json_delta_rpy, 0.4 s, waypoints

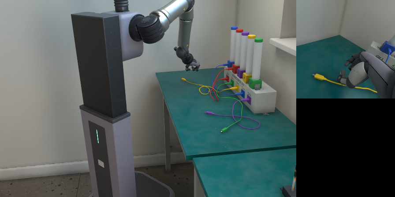R 534 -21 78, 23 44 -87, 88 -47 0, 7, tips 15 26 90, 15 53 92, 5 37 62, -8 34 56. Base. Camera -905 -1135 653, 64 67 -38, 70 -71 -5

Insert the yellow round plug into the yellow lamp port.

{"arm": {"position": {"x": 2.1, "y": 45.0, "z": -80.1}, "rotation": {"roll": 0.6, "pitch": -0.4, "yaw": 11.6}, "grip": 0.09, "thumb": {"thumb_x": 0.0, "thumb_y": 0.2, "thumb_z": 0.0}, "index": {"index_x": -0.2, "index_y": -0.2, "index_z": 0.0}, "middle": {"middle_x": 0.0, "middle_y": -0.5, "middle_z": -0.7}, "ring": {"ring_x": 0.0, "ring_y": 0.2, "ring_z": 0.4}}, "base": {"forward": 0.0, "left": -0.1, "turn_left": 0.0}}
